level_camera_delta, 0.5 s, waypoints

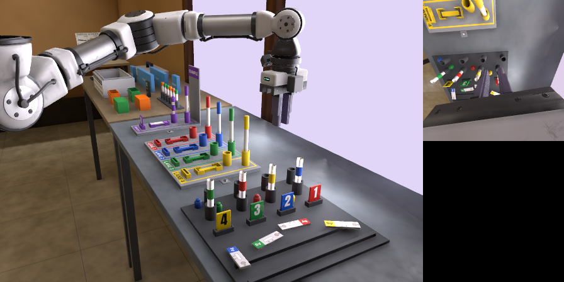R 168 255 791, -1 100 0, 81 1 58, 20. Base. Camera 1239, 0 36 93, 100 1 0

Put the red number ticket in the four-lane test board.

R534532449500422501500 B500500500
